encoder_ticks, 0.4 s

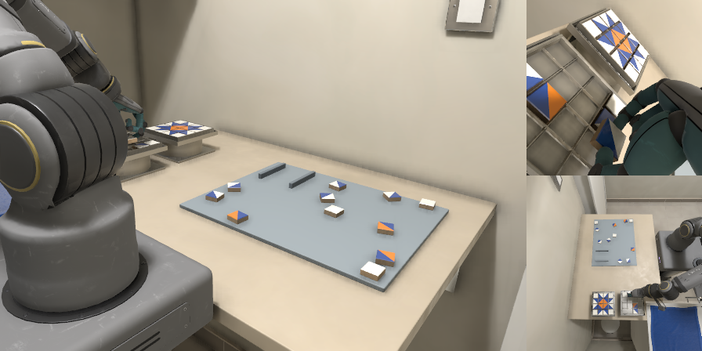R joints -106 39 -59 107 2 30 59, 372 349 78, 0 0 -100, 100 0 0, 13, tips 14 22 91, 15 56 92, 5 38 53. Torso joints 573. Base. Camera -129 -400 346, 74 57 -36, 62 -78 3
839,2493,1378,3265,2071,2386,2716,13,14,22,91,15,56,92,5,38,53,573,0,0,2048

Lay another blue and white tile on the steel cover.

849,2511,1393,3271,2083,2365,2726,0,14,26,88,16,48,89,5,37,53,573,0,0,2048
